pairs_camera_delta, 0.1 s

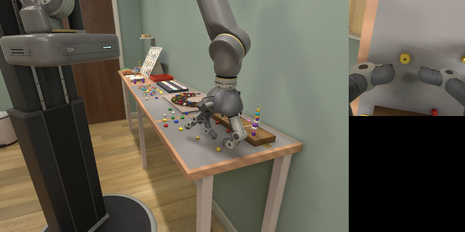R 142 78 624, 0 91 41, -58 -33 75, 29, tips 0 -27 158, 30 121 160, 0 25 160, -30 125 157. Base. Camera 1138, -3 -93 -36

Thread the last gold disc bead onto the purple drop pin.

position x=-3 y=+9 z=+2 rotation rx=+0.0 ry=+0.4 rz=+0.3 grip=+1 thumb thumb_x=+0 thumb_y=+0 thumb_z=-1 index index_x=+0 index_y=+4 index_z=-4 middle middle_x=+0 middle_y=+0 middle_z=+0 ring ring_x=+0 ring_y=+1 ring_z=+0 | base forward=+0 left=+0 turn_left=+0.0
